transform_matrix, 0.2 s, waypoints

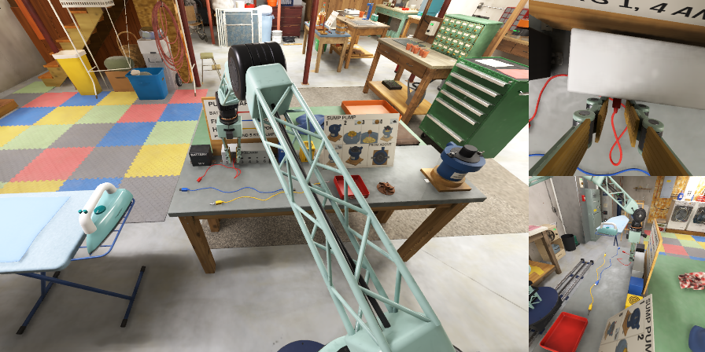R 994 323 71, 0 0 -100, 0 -100 0, 30. Camera 63 205 824, 72 -4 -69, -6 -100 0
matrix: 1.000 0.002 0.000 0.994 0.002 -1.000 0.002 0.323 0.000 -0.002 -1.000 0.071; gripper: 0.030

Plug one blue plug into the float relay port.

matrix: 0.999 -0.043 0.001 0.973 -0.043 -0.999 0.002 0.314 0.001 -0.003 -1.000 0.092
